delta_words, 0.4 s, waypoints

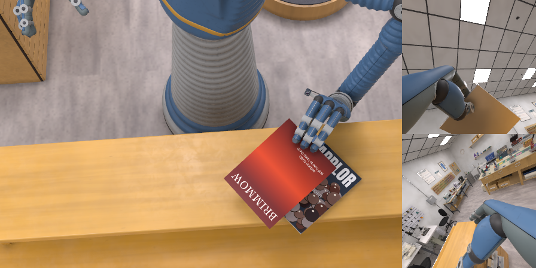R -508 1434 975, 29 45 -85, -96 18 -23, 154, tips 26 -17 196, 37 167 198, 7 168 200, -22 168 194. L 225 1619 645, -58 -2 -81, -1 100 -2, 0, tips 27 -61 197, 36 -87 201, 7 -85 199, -22 -85 193. Camera 1778, -4 92 38, 100 5 0

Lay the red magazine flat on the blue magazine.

R right 1 up 1 tipaway 0 L right 70 down 5 near 20 ccw 1t501473490i499523490m501509496r500502499
